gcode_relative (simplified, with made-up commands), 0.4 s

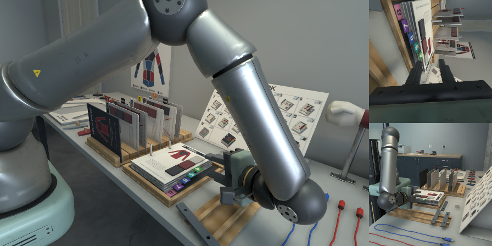R 411 -248 81, 24 94 -25, -1 26 97, 36. Camera 12 -493 349, 71 62 -33, 68 -73 8

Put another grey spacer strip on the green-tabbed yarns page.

G91 G1 X-28.9 Y-30.1 Z-2.3 A-17.5 B-6.4 C17.3 S31.3
